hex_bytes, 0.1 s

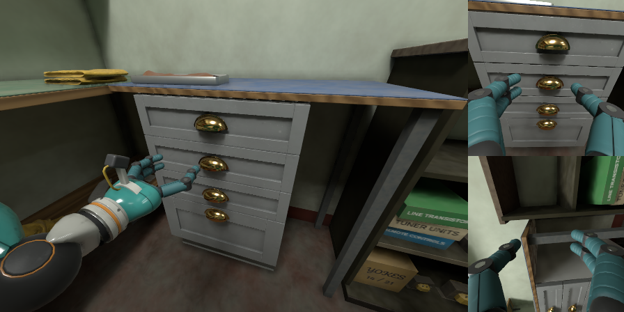R 432 131 170, 25 7 96, -2 100 -7, 80, tips 0 -49 145, 12 47 147, -12 48 147. L -133 201 317, 33 5 94, 95 0 -33, 79, tips 0 49 146, 12 -47 147, -12 -48 147. Base. Head 17 29. Camera 875, 0 48 88, 100 0 0

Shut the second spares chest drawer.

8008008008008008005E18008008008008008008008008008008008008008008005DA800800800800800800800800800800800800800800
